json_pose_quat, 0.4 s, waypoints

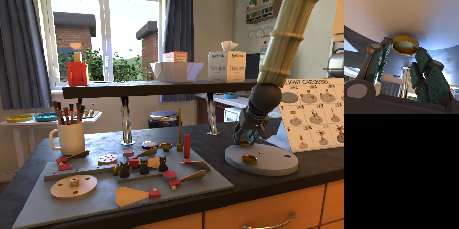R 530 -719 56, 33 -56 -76, 87 50 0, 44. Base. Camera 390 101 311, 47 -86 -21, -88 -48 0
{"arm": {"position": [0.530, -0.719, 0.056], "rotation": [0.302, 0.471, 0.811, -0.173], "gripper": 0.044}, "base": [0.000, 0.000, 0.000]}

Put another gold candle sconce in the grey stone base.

{"arm": {"position": [0.530, -0.719, 0.055], "rotation": [0.299, 0.472, 0.812, -0.169], "gripper": 0.057}, "base": [0.000, 0.000, 0.001]}
